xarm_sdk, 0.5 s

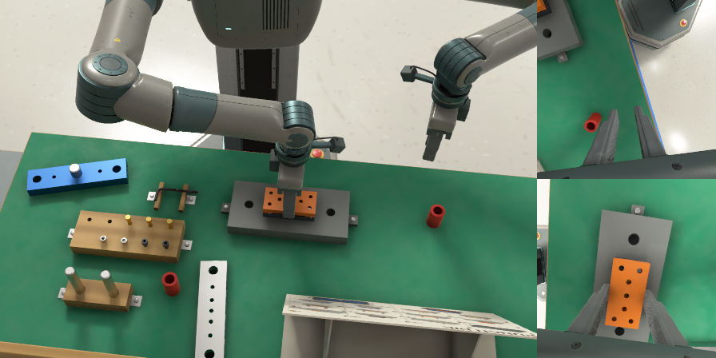R 514 65 916, 0 -1 -100, 99 -13 0, 56. L 436 367 987, 0 0 -100, -95 31 0, 28. Base. Camera 1268 0 2117, -56 1 -83, 2 100 0
right.set_servo_cartesian([514.2, 65.0, 916.3, 179.8, 0.4, 82.3])
right.set_gripper_position(371)
left.set_servo_cartesian([435.7, 366.6, 987.2, 180.0, 0.2, -107.8])
left.set_gripper_position(183)
base.move(0.0, 0.0, 0.0)

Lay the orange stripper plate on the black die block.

right.set_servo_cartesian([514.0, 65.1, 915.0, 179.8, 0.3, 82.3])
right.set_gripper_position(444)
left.set_servo_cartesian([435.6, 366.6, 987.3, 180.0, 0.3, -107.8])
base.move(-0.1, -0.1, 0.0)
